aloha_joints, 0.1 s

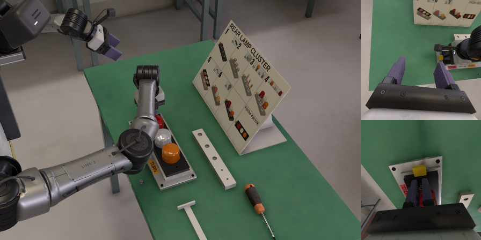R joints 75 -10 -79 58 -110 93 -23, 553 146 883, 0 0 -100, 100 -2 0, 10. L joints 56 72 -42 129 -117 72 39, 499 329 1061, 70 -17 -69, -23 -97 0, 66. Torso joints 278. Base. Camera 169 -932 1979, 30 65 -70, 91 -41 1
[0.973, 1.257, -0.728, 2.244, -2.042, 1.248, 0.686, 0.70, 1.312, -0.173, -1.383, 1.014, -1.913, 1.627, -0.397, 0.10, 0.278, 0.000, 0.000, 0.000]

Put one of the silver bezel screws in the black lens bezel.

[0.973, 1.257, -0.728, 2.244, -2.041, 1.248, 0.686, 0.70, 1.310, -0.173, -1.385, 1.013, -1.915, 1.624, -0.397, 0.06, 0.278, 0.000, 0.000, 0.000]
